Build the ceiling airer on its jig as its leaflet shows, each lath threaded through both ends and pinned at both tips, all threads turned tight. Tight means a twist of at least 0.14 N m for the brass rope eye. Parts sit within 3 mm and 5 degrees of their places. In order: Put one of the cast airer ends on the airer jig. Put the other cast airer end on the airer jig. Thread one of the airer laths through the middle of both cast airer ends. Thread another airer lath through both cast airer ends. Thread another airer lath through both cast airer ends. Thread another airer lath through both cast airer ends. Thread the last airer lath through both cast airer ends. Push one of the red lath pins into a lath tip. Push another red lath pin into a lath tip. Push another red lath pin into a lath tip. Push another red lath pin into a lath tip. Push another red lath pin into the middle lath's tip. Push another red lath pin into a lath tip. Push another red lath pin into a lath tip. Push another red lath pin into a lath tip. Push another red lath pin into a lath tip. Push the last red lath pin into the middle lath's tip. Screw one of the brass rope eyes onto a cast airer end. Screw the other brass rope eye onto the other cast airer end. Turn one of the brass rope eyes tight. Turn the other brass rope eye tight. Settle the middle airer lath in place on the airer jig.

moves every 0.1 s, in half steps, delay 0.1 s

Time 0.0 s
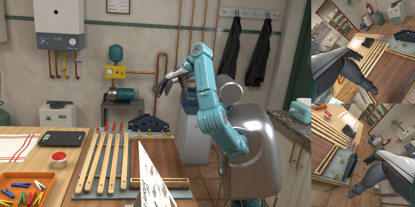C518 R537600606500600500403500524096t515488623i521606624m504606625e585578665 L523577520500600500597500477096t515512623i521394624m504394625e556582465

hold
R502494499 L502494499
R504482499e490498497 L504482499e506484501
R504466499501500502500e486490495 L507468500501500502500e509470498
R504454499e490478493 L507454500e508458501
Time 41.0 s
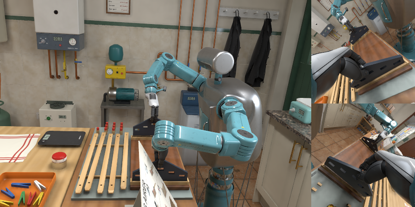C518 R505626573500600496512496401004t517535625i523554625m504554625e521563664 L512634473502600508519507402004t513463623i521445624m506443625e580599454

R500498500498500501500
hold
hold
hold
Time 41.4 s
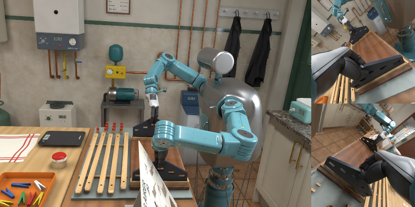C518 R505627573499600494511494401004t517535625i523554625m504554625e521563665 L512634473502600508519507402004t513463623i521445624m507443625e580599454

hold
hold
R500498500
R502500499500500503500i496485493m500492496
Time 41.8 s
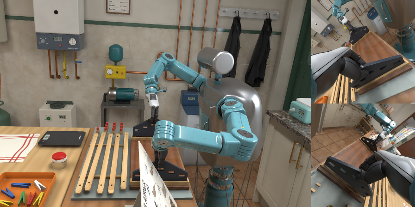C518 R505627573499600494511494401004t517535625i523554625m504554625e521563665 L512634473502600508519507402004t513463623i521445624m507443625e580599454

hold
R501500502
R501502502i501486494m501493496
R500502500
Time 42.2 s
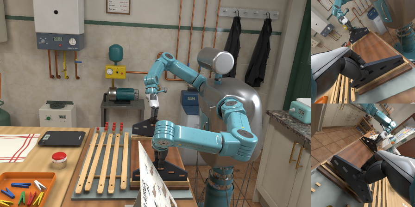C518 R505627572498600494511494401004t516535624i518555625m503552624e521563665 L512634473502600508519507402004t513463623i521445624m507443625e580599454

R500502500
R500504500t501524490i499485493
R501508502
R501512502
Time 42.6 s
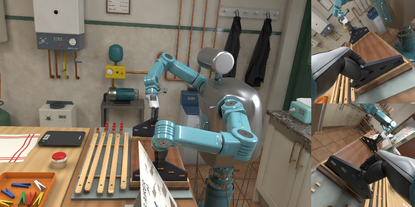C518 R505628572498600494511494401004t517535624i522554625m504553625e521563665 L512634473502600508519507402004t513463623i521445624m507443625e580599454

R501516502
R501520502
R501522502
hold
R500522503
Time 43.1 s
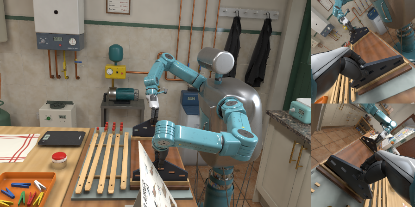C518 R505629572498600493511493401004t516535624i522554625m504553624e521563665 L512634473502600508519507402004t513463623i521445624m507443625e580599454

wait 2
R501518504t503533484i498479490m501490495
R501514504t504537481i498476488m501488494
R501508504e500498497
R501504504500500500500e503496500
R500502503t504537480i499476487e502498503
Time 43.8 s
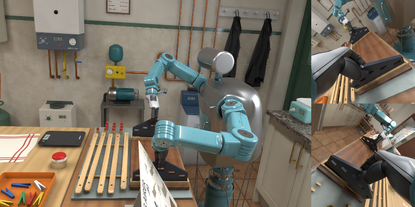C518 R505628573498600494511494401003t516536624i520555625m504553624e521563665 L512634473502600508519507402004t513463623i521445624m507443625e580599454

R500502503t503529487i500481491m501490495e501498502
Rt501510497i500493498m500497499
Rt500499500i500501500m500501500
Rt500499500i501501500
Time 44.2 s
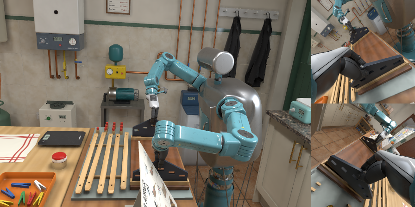C518 R505628573498600493511493401005t516535624i519555625m504554625e522562666 L512634473502600508519507402004t513463623i521445624m507443625e581599454

Rt500499500i500502500m500502500
Rt500498500i500502500m500502500
Rt500496500i500505500m500507500
Rt499496500i501506500
Rt499499500i501504500
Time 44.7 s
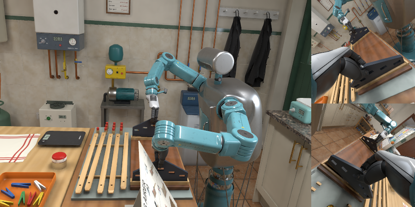C518 R505629573498600493511494401012t516532624i520559625m504558625e521563665 L512634473502600508519507402004t513463623i521445624m507443625e581599454

hold
hold
R500498500502506499500m500501500
R500498500502512496500
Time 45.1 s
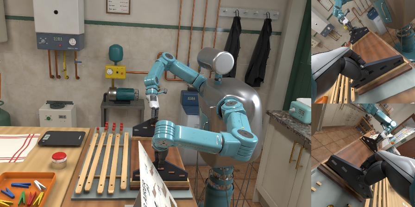C518 R505629573498600493511494401017t515530624i521563625m504562625e521563665 L512634473502600508519507402004t513463623i521445624m507443625e581599454

R500498500502514496500
R500500500502512496500
R500500500502508499500
hold
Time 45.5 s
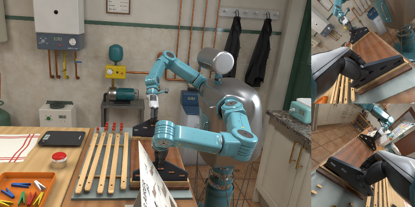C518 R505628573500600495502495400018t515531624i521563625m504563625e523560664 L512634473502600508519507402004t513463623i521445624m507443625e581599454

hold
hold
Rt500505500i500495500m500496500
hold
Rt500505500m500496500
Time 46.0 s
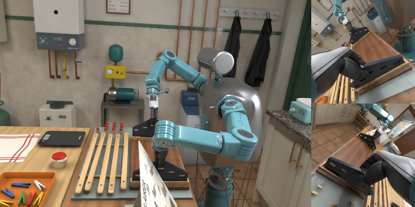C518 R505628573500600495501495400016t515531624i521562626m504562625e523559664 L512634473502600508519507402004t513463623i521445624m507443625e581599454

Rt500504499i500497499m500499500
Rt501511497i500493498m500497499
Rt502517494i499489496m500495498
R500498500t501515494
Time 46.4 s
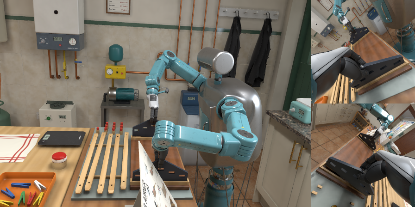C518 R505628573500600495501495400007t515537624i521558625m504558625e523559664 L512634473502600508519507402004t513463623i521445624m507443625e581599454

R500496500t501514495i499489496
R500494500t501511496i500491497
R500492500t501510497m500497499
Rt501510497i500492497
R500496500500498500500t501509497i500493498
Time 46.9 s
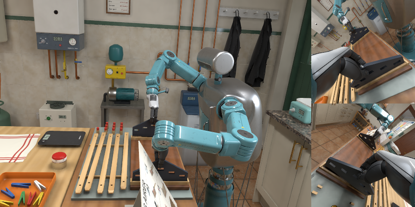C518 R505628573500600495501495400006t515537624i521557625m504558625e523559664 L512634473502600508519507402004t513463623i521445624m507443625e581599454

R500496500500496500500t501508498i500494498m500498499
R500496500500494500500t501507498i499495498
R500496500500492500500t501505498i499496498
R502498499500492500500t501505499i499497499m500499500
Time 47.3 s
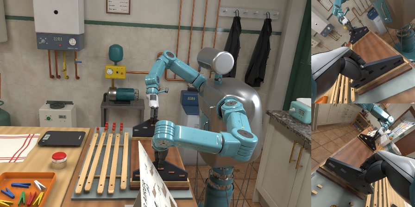C518 R505628573500600495504495400007t515536624i521557625m504558625e523560665 L512634473502600508519507402004t513463623i521445624m507443625e581599454

R502498499500492500500t501504499i500497499
Rt500507498i500495499
R500500500500496500500t500506498
R501502502t500504499i500497499 Lt508465482i498522489m498516491
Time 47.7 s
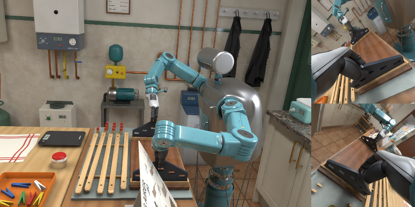C518 R505627573500600495509495400005t516537624i521556625m504558625e522562665 L512634473502600508519507402004t513463623i521445624m507443625e581599454

Rt500502500
Rt500501500i500499500 Lm500515492
Li498520489m505512494
Rt500500499
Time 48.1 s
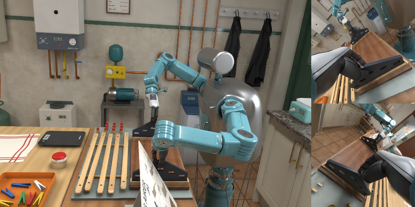C518 R505627573500600495510495401004t515538624i521555625m504557625e521562665 L512634473502600508519507402004t513464624i521446624m500444625e580599454

Ri500500499
Rt500499500m500501500 Lt507465482i498521489m501515492
Ri500501500
R500502500t500502500i500499500m501500500 L501502502t504473488i498517492m500512494
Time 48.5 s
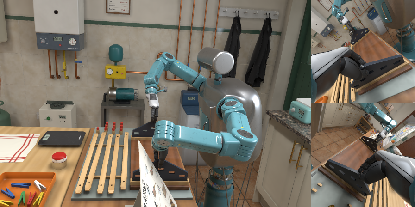C518 R505627573500600495510495401005t515537624i521555624m504557625e521562665 L512634473502600508519507402004t514463624i522445624m505443625e580599454

Rt500501500i500499500m500499500 Lt501490497i500506498m499504498
Rt500499500i500501500m499500500 Lt501500500i501500500m500499500
Rm499501500 L499502498t502501500i503499500m500498500
Rt500497500i500502500m500503500 Lt501501500i501498500m500498500
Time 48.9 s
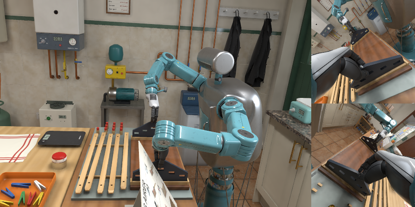C518 R506627573500600495510495401005t515537624i521556625m504557625e521562665 L512634473502600508519507402006t513464624i520445625m505443625e581599454

Rt500497500i500503500m500503500 Lt501502500i501498500m500498500
Rt500493500i500508500m500507500 Lt501506500i501494500m500495500
Rt500492500i500512500m500508500 Lt501510500i500489500m500491500
Rt500493500i500509500 Lt501508500i500491500m499492500
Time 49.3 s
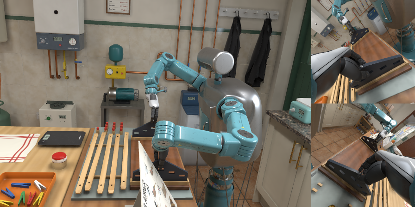C518 R506628573500600495510495401013t515533624i521559625m503561625e521562665 L512634473502600508519507402012t514467624i522441625m505439625e581599454

Ri500505500m501504500
Ri500501501
hold
R500496500 L500496500
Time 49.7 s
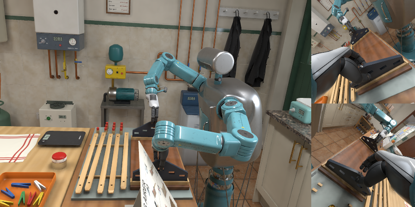C518 R506627573500600495510495401027t515526624i521569625m504568625e521562665 L512634473502600508519507402028t515475624i522432625m504431625e581599454

R500478500t500499500 L500478500
R500458500 L500458500
R500444500e516474501 L500444500
R500440500 L500440500e487486503
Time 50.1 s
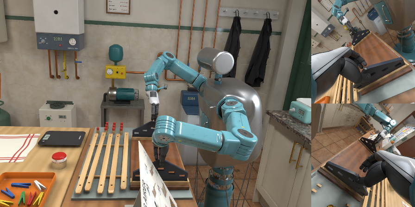C518 R506622573500600495510495401028t515526624i521568626m504568625e522561665 L512628473502600508519507402028t515475624i522432625m504431625e580599455

R500458500 L500458500
R500482500 L500482500
L498498501
hold
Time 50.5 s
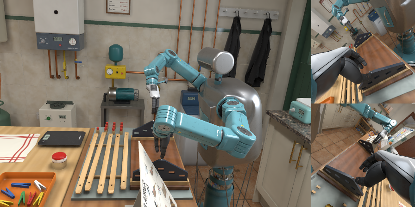C518 R506614573500600495510495401028t515526624i521568626m504568625e525557665 L512621473502600508519507402028t515475624i522432625m504431625e578597455

hold
hold
Re492514503
Re483532508
Re477548513
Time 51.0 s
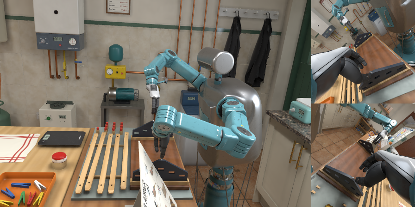C518 R506614573500600495510495401028t515525624i521568626m504568625e524558665 L512621473502600508519507402028t515475624i522432625m504431625e578597455

Re476554511
Re476558508
Re475560504
Re479560499
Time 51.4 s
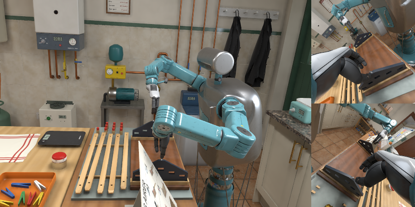C518 R506614573500600495510495401028t515525624i521568626m504568625e519569668 L512621473502600508519507402028t515475624i522432625m504431625e578597455

Re487540500
hold
hold
hold
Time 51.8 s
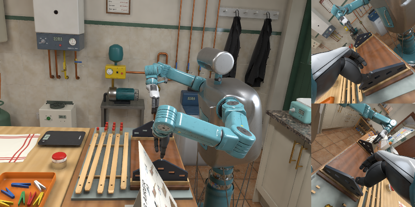C518 R506614573500600495510495401028t515525624i521568626m504568625e516577668 L512621473502600508519507402028t515475624i522432625m504431625e578597455

L500500500
Li499499501
Lt500501501i499497501m500501499
Lt500509502i498487502m500510494
Lt500523502i497475501m501519477
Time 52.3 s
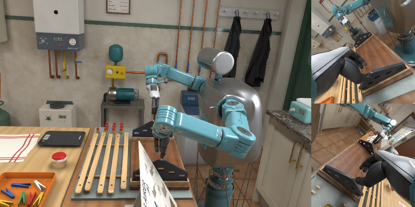C518 R506615573500600495510495401028t515525624i521568626m504568625e516577668 L512621473502600508519507402029t515476624i521431626m504432625e578597455

Lt500530499i495470498m502523460
Lt501528497i496476497m501514459
Li498486497m500504476
Lt500508498i498494498m501500489
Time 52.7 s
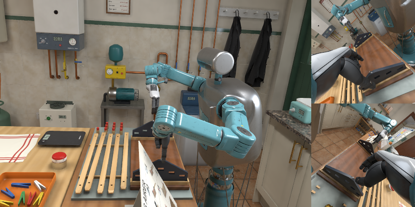C518 R506615573500600495510495401028t515525624i521568626m504568625e516577668 L512621473502600508519507402061t515504625i517400625m505456586e578597455

Lm500500496
hold
Rt500498501i500503501m500499500 Li500498499
Rt500490502i499512502m500490494
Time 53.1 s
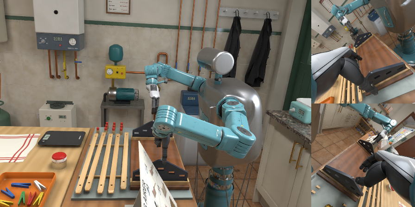C518 R506615573500600495510495401028t515525624i521568626m504568625e516577668 L512621473502600508519507402070t515512623i515397625m506456575e578597455

Rt500477502i497525501m501481477
Rt500470499i495529498m501477459
Rt500472497i495525496m501486459
Ri498515497m500496477
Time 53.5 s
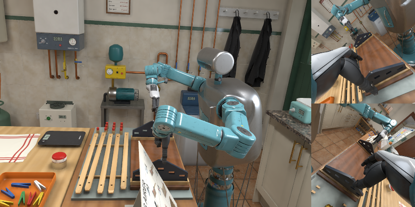C518 R506615573500600495510495401050t515505626i519591627m505549601e516577668 L512621473502600508519507402070t515512623i515399625m506456575e578597455

Ri499506498m501499490
Rm501500496
hold
R498500501500502500500t500502501i499497501m500500498 L498500501t500493501i500501500
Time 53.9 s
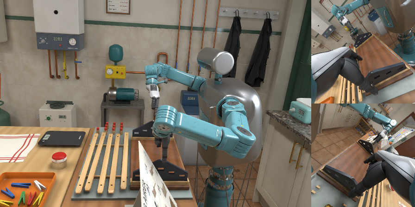C518 R506615573500600495510495401071t515488623i516603625m506543576e516577668 L512621473502600508519507402070t515512623i515399625m506456575e578597455

R488504501499506498500t500507501i499492500 L487504503500494500500t500488501i500507500
R477508503498512497500t500511501i499489500 L472508506500486500500t500484501i500510500
R460516503497522492500t501513501i500490500 L453516511499476498500t500487500
R446522506493530490500t500511501i500490500 L437522516497466500500t500487500i500509499
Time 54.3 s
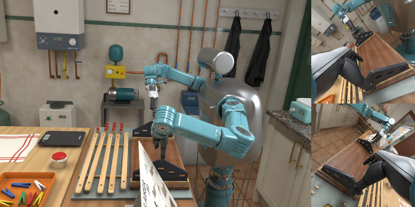C518 R503615573501600495505495400061t515493624i515594626m506543574e516578668 L510622474502600508524507403054t515501624i515407626m506456575e577597455

R438526507492534489500t500506499i500488500 L428524517497462500500t500486500i500511500
R436526508493534490500t500503498i500489500 L426522519497462500500t500487500i500512500
R436526506493534490500t500508499i500489500 L427522516497462500500t500489500i500512500
R436526506493534490500t500511500i500488500 L427524516498460501500t500491500i500512500
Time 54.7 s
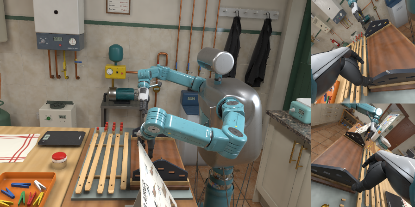C518 R491620574507599489482490402043t515504625i515580626m506543574e516582670 L495626477502600507548505412032t515485624i515419625m506456575e570599457

R438526507493534490500t500511500i500492500e498510501 L425524517498460501500t500492500i500510500e471502512
R438526507493534490500t500511500i500494500e498506497 L426524519497460500500t501494499i501508499m500500499
R438524507493536490500t500510500i500496500 L426522519497460500500t500502500i500502500m501500500
R439526506493536490500t500510500 L425524517497460500500t500501500i500501500
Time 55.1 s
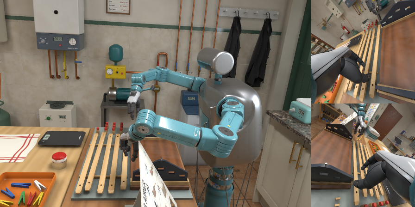C518 R478626575511598481457488410025t515517624i515570626m506543574e515585670 L480631481501600506570503429016t515475624i516431625m506456574e563599460

R439526506493534490500t501506499i501490498m500500499 L425524517497462502500t501488497i501513496m500500498
R436526506493534490500t500500499i500499500m500501500 L426524519496462501500t500499500i500501500m499500500
R438526507493534490500t500501500 L426524519497460500500t500496500i500503500
R438526507491534492500m500500501 L423522518498460501500t499505502i499493502m500500501
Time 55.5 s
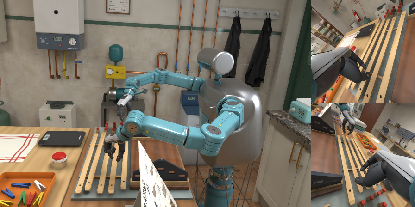C518 R465631576513596473435488425013t515525624i516563625m506543573e514588668 L464636484500600504587502451006t516469623i516439623m506456573e554601465

R438526507491536492500e494506479 L425522517496460501500
R438526507493536490500e495502474 L425522517496460501500
R439524506493534490500 L425524517497460500500
R439528506493534490500 L425524517497462500500
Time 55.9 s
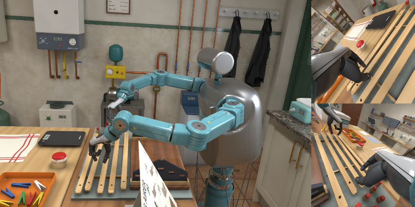C518 R452636577512593465418489444015t515526624i515567626m506544574e513590663 L449641488500600502598500478014t515474625i516433625m506456574e543601474

R438528507493536490500 L434520515496466501500
R439526506493536490500 L447516513497472502500
R441524505493534490500 L465510507498480501500
R441526505493534490500 L478506504498488501500
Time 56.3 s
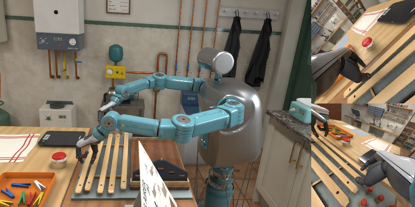C518 R439642578509590457406494467014t515526624i515567626m506544574e512594655 L435646491500600501600500502014t515474625i515433625m506456574e531601488

R448522504494530492500 L490502503
R460518503496524495500
R473510501498516497500
R483506501499510498500
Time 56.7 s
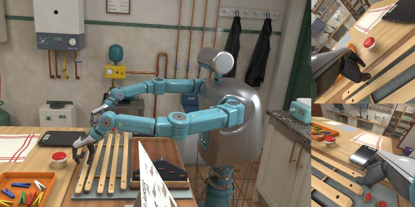C518 R428646579505587451401499488014t515526624i515567626m506544574e512599644 L432646492500600500600500507014t515474625i515433625m506456574e529601492

R491504502
R498502501500502500500
R500500500
hold
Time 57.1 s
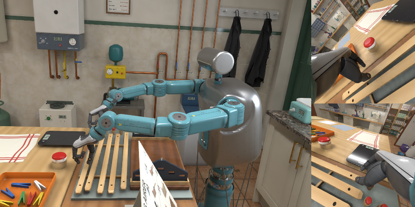C518 R426647579504587450400501492014t515526624i515567626m506544574e512600640 L432646492500600500600500507014t515474625i515433625m506456574e529601492

hold
hold
R502518499 L502512499
R503532498500498503500 L503522498
